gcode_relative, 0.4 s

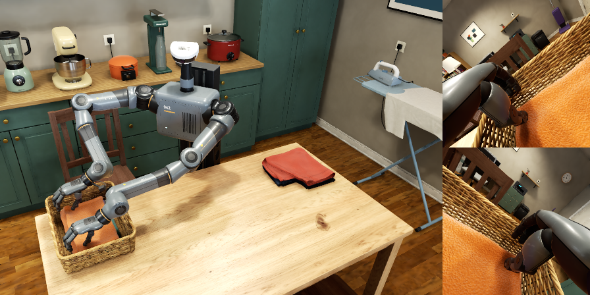R 631 -303 843, 28 -25 -93, 70 -61 38, 42, tips 17 18 124, 26 76 125, 6 76 125, -15 76 121. L 776 -126 838, 29 -24 -93, -70 61 -37, 42, tips 17 -17 123, 26 -76 125, 6 -76 124, -15 -76 121. Base. Camera 1533 721 1915, -80 -29 -53, -36 93 3

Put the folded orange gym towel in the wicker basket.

T1 G91 G1 X-3.0 Y2.5 Z16.5 A1.0 B1.2 C0.1 S61.8
T1 M100 (thumb) 0.1 -10.1 0.0
T1 M100 (index) 0.7 9.9 0.8
T1 M100 (middle) 0.0 9.6 0.2
T1 M100 (ring) -1.5 10.9 0.1
T2 G91 G1 X-2.9 Y2.6 Z15.6 A1.0 B1.4 C0.0 S62.1
T2 M100 (thumb) 0.1 9.8 0.0
T2 M100 (index) 1.1 -9.3 0.4
T2 M100 (middle) 0.0 -10.0 0.0
T2 M100 (ring) -1.4 -10.9 0.1
